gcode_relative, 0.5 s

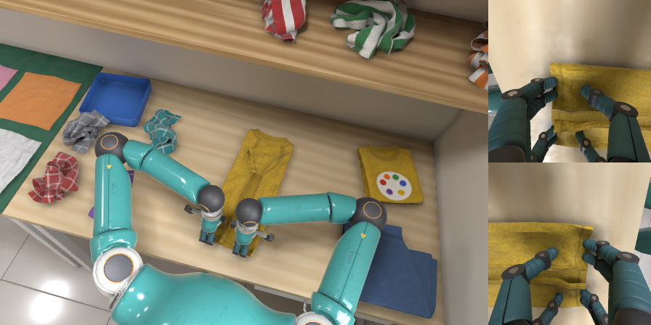R 339 -11 800, 1 0 -100, -100 1 -1, 36, tips 0 -26 145, 12 28 146, -12 27 146. L 343 95 800, 1 1 -100, 100 -3 1, 34, tips 0 25 144, 12 -26 146, -12 -26 145. Base. Camera -24 -62 1842, 52 11 -84, 30 -95 6

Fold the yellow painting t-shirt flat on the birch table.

T1 G91 G1 X4.6 Y-0.4 Z-0.6 A0.0 B0.0 C0.0 S4.5
T1 M100 (thumb) 0.0 10.1 -1.5
T1 M100 (index) 0.0 -9.5 -1.0
T1 M100 (middle) 0.0 -9.7 -0.9
T2 G91 G1 X4.6 Y0.2 Z-1.8 A0.0 B0.0 C0.0 S1.2
T2 M100 (thumb) 0.0 -8.4 -0.7
T2 M100 (index) 0.0 8.9 -0.2
T2 M100 (middle) 0.0 8.8 -0.2
